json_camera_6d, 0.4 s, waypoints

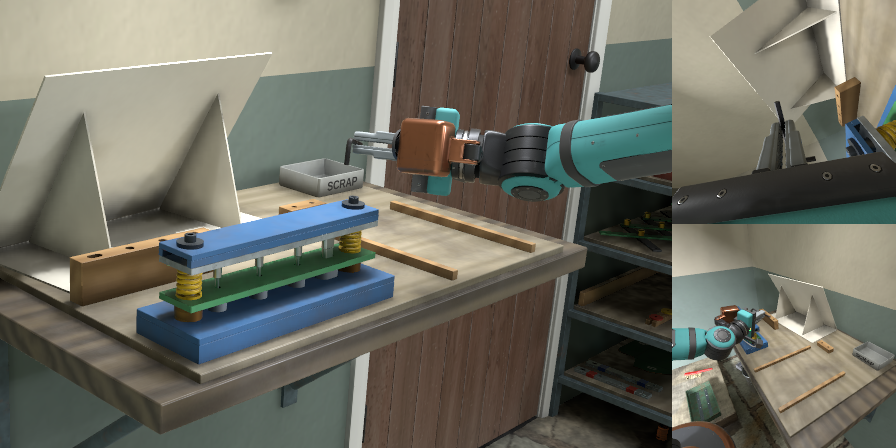R 36 -106 1370, -98 -12 17, -12 99 4, 6. Base. Camera 493, 7 -95 -29
{"arm": {"position": [0.036, -0.106, 1.370], "rotation": [0.176, -0.014, 0.984, -0.119, 0.992, 0.036], "gripper": 0.006}, "base": [0.000, 0.000, 0.000]}

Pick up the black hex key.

{"arm": {"position": [0.033, -0.106, 1.364], "rotation": [0.021, -0.308, 0.951, -0.085, 0.947, 0.309], "gripper": 0.000}, "base": [0.000, 0.000, 0.000]}
